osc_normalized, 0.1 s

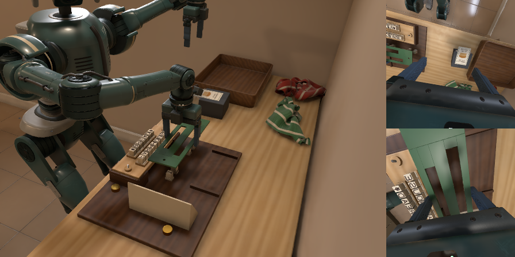R 465 -52 128, 5 0 -100, 100 -1 5, 89. L 356 278 335, 0 0 -100, 0 100 0, 110. Base. Camera 781 -811 715, -29 78 -55, 92 38 6

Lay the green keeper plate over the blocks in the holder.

[-0.130, -0.024, 0.004, 0.002, -0.008, 0.000, -0.44, 0.000, 0.000, 0.000, 0.000, 0.000, 0.000, -1.00, 0.000, 0.000, 0.000]
